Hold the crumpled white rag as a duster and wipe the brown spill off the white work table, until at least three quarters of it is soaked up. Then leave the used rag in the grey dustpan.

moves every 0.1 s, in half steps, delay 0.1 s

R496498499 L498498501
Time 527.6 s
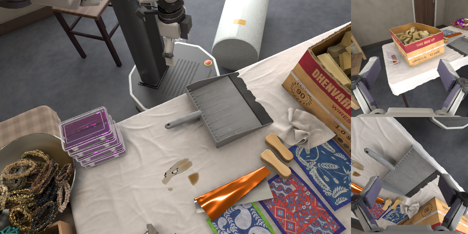C559 R481648392500600500538500593096e422554358 L631610537506507400402518495096e579544593

R505502495497514497500
R522508487493536496500
R537512485493552494497
R547514486494560492500
R547514486493562488497
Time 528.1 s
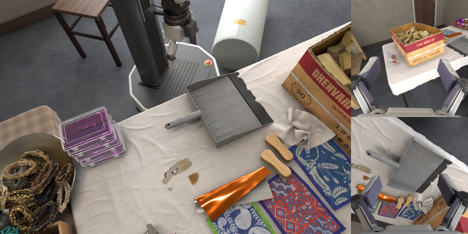C559 R487650390502600495561502579093e442539357 L631610537506507400402518495096e579543593

R544516483493564488500
R542516482493564486500
R543516480494564484500
R545514481495562482496
R545514481496562482500
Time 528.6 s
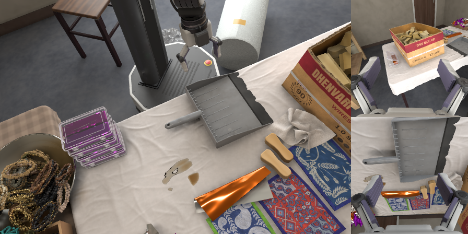C559 R499654385508599486594497534089e471530364 L630610538506507400402518495096e579543593

R545516481496562482500
R545516481497564481500
R544516483497562479497
R545514481498562477500
R545516481500562477500
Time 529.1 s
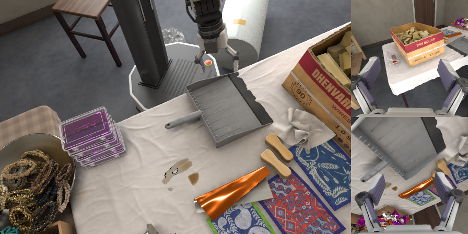C559 R511659381514596477596482480084e490531373 L631610538506507400402518495096e579543593

R545516481500562475500
R545516481500560475497
R543514480501558473500
R543514480502558471500
R542516482503558472500
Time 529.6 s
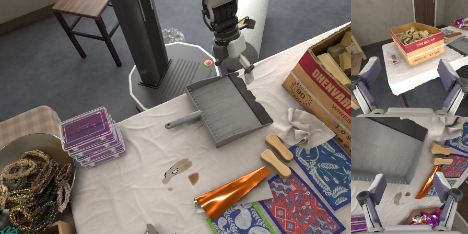C559 R523663375519593469567464435081e503535381 L631610538506507400402518495096e579543593

R544516483504558470497
R544516483504558470500
R545516481504558468500
R543514480506556469500
R543514480507556467496
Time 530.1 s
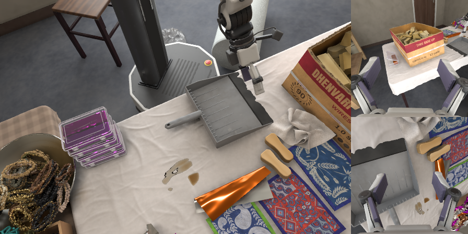C559 R535668371525588461516456411078e513541388 L631610538506507400402518495096e579543593

R544514483507554465500
R544516483507554465500
R545516481507552465500
R543516480508552463497
R542516482508552461500
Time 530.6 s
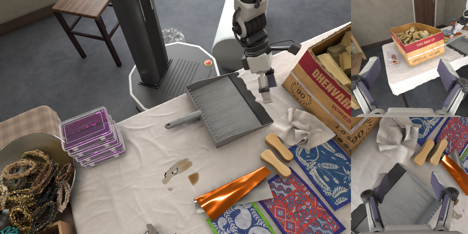C559 R547672366530583453460466415072e519548393 L631610538506507400402518495096e579543594

R542514482508550461500
R542514482510548461500
R533510484508538469500
R517506492505522483500
hold
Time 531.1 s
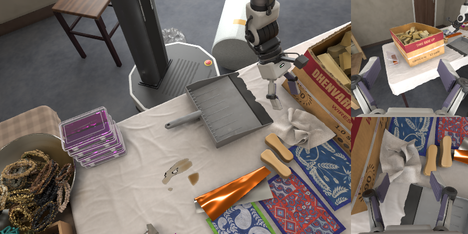C559 R557676362534577446423490437071e523556398 L631610538506507400402518495096e579543594

hold
hold
hold
hold
R496498499
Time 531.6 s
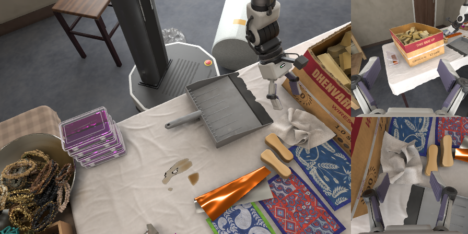C559 R558676362534577446422491438071e524557398 L631610538506507400402518495096e579543594

R494498498
hold
hold
hold
R508522488
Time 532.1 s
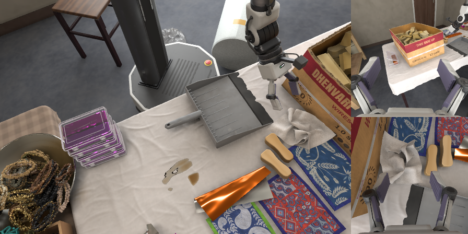C559 R557676362534577446422491438071e523557398 L631610538506507400402518495096e579543594

R516546478
R523568469
R526576466499500498500
R523576467
R518568472
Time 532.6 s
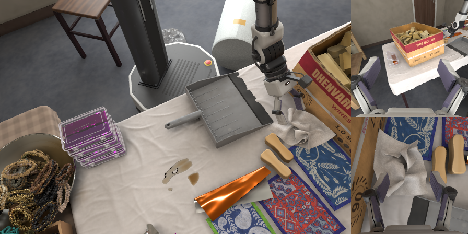C559 R563690355534577446422491438071e523571398 L631610538506507400402518495096e579543594

R512552478501498498500
R506540485
R502522492
hold
hold
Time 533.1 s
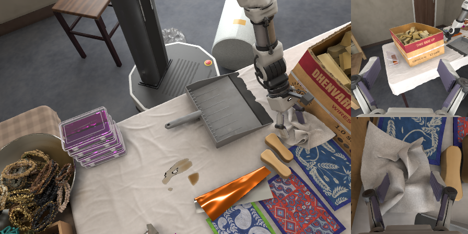C559 R566701351535576446423491437071e520588400 L631610538506507400402518495096e579543594

R496498501500500500460
R496498499500500500460
R496498499500500500460
R496498499500500500460
R496498501500500500468
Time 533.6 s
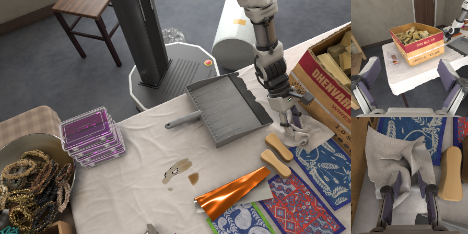C559 R566701351535576446423491437031e520588400 L631610538506507400402518495096e579543594

hold
hold
hold
hold
hold
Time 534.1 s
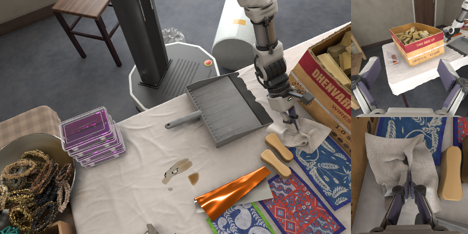C559 R566701351535577446423491437002e520588400 L631610538506507400402518495096e579543594

R492466498500502500500
R486430496499502502500
R481400495499502504500
R471390492501504504500
R454392486501506504500
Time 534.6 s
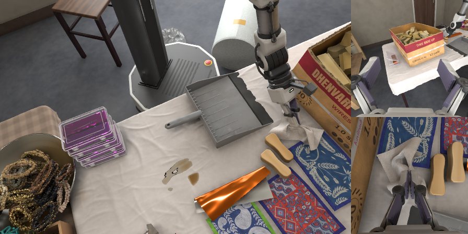C559 R563687350534577445422490438002e521575397 L631610538506507400402518495096e579543594

R437402481500506506500
R414424473499506510500
R399448469499510512500
R387472465499510512500
R383488464497510512500
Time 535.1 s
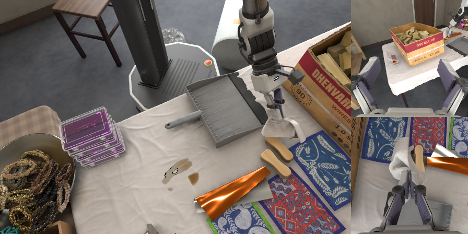C559 R544667344525579444420485443002e513550385 L631610538506507400402518496096e579543594

R381496464497510510500
R379498465499508510500
R381500466499508510500
R380500468499508510500
R381500466497510510500
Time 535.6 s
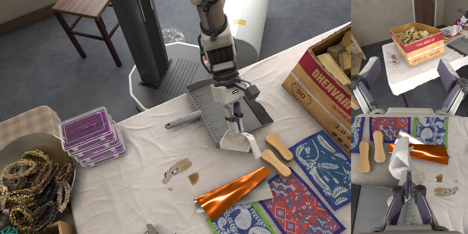C559 R515667336515580442418478448002e491546369 L631610538506507400402518496096e579543593

R383498466497508510500
R381498466497508510500
R381500466499508510500
R383506466499510510500
R387514467497510512500
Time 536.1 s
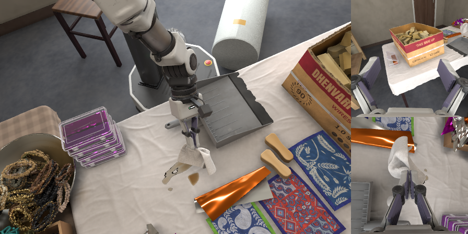C559 R485667327505580441416471454002e457549356 L630610537506507400402518496096e579543593

R394532471497510512500
R405554474497508510500
R425578480498506508500
R446594485498504506500
R469602494500504506500
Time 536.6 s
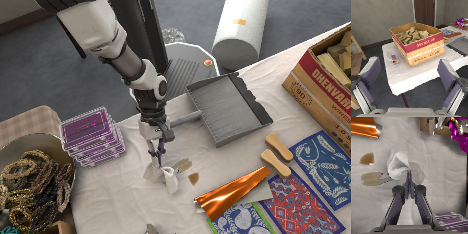C559 R461681319495579439416463460002e445559355 L630610537506507400402518495096e579544593

R482600499501504504500
R489582503501504502500
R492560506501502502500
R497532505
hold
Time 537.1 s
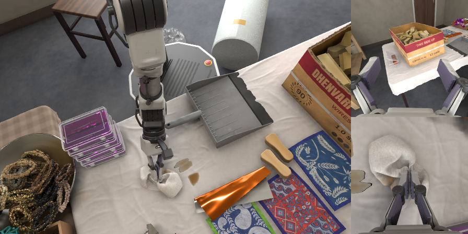C559 R456702318490579440416461462002e470580360 L630610537506507400402518495096e579543593

hold
hold
hold
hold
hold
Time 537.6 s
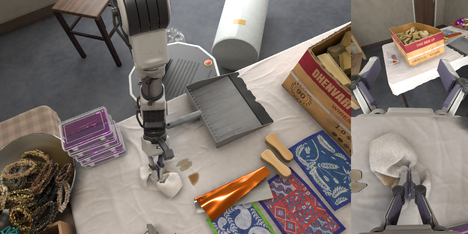C559 R457702319490579440416461462002e471582361 L630610538506507400402518495096e579543593

R499498504
hold
hold
hold
R518500509
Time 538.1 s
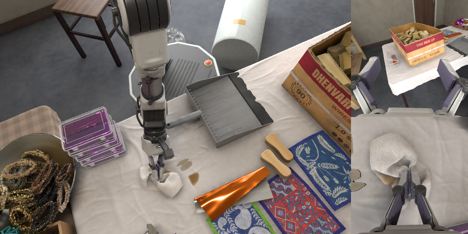C559 R457702319490579440416461462002e471582361 L631610537506507400402518495096e579543593

R541500517
R562500525
R573500530
R578498533
R580498532
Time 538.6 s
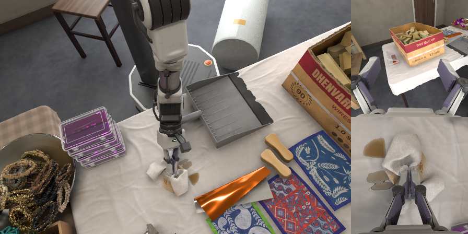C559 R470702324490579440416461462002e480582364 L631610537506507400402518495096e579543593

R581498530
R578496519
R562496486
R540498451
R493500440
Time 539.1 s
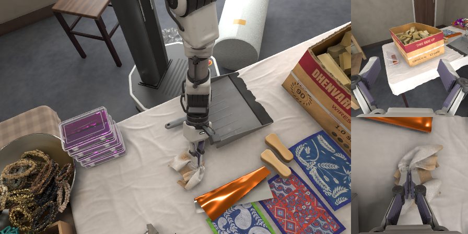C559 R489702326490579440416460462002e494581371 L631610538506507400402518495096e579543593

R450500449
R422498460
R414498466
R415498469
R416500473
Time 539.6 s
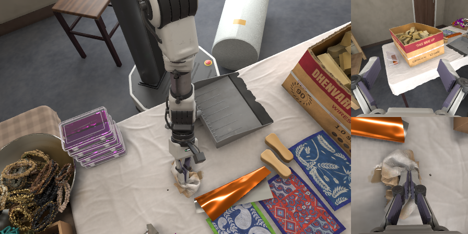C559 R475702314491579440416461462002e483582366 L630610538506507400402518495096e579543594

R420500489
R431500508
R475498533
R520498549
R557498549
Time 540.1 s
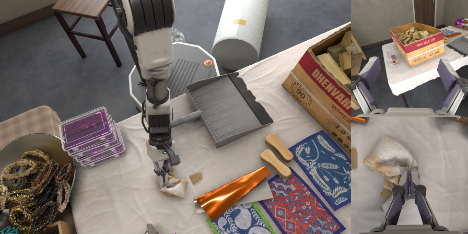C559 R462702316491579440416461462002e473582362 L630610537506507400402518495096e579543593

R574498539
R582498533
R580500532
R580498526
R575496512
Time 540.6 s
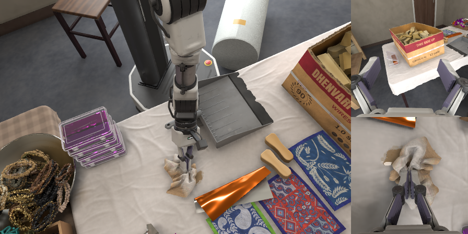C559 R481702325490579440416460462002e488582368 L631610537506507400402518495096e579543593

R556496476
R527498445
R481500441
R440500453
R417498463
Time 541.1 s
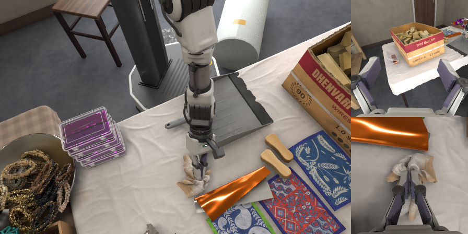C559 R488702317490579440416461462002e491583370 L631610538506507400402518495096e579543593

R413498468
R417498471
R418498474
R423498494
R432500521
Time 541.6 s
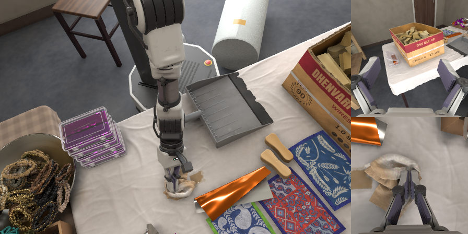C559 R467702309491579440416461462002e477584364 L631610538506507400402518495096e579543593

R449500550
R469498568
R511498567500502500500
R547500554
R573500543
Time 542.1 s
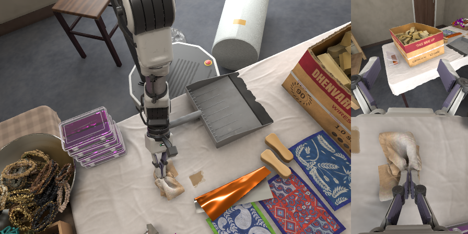C559 R461702322491579439416461462002e474582362 L630610537506507400402518495096e579543593

R581498536
R582498533
R577498529
R574496510
R566496485
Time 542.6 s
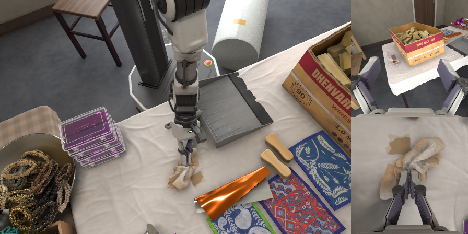C559 R481702330490579440416461462002e489581369 L631610537506507400402518495096e579543593

R541498457
R507498442
R465500445
R432500459
R416500467
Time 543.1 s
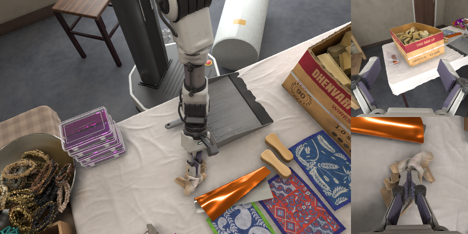C559 R484702319490579440416461462002e490582369 L631610538506507400402518495096e579543593

R415498471
R415498471
R421498477
R443498503
R472500534
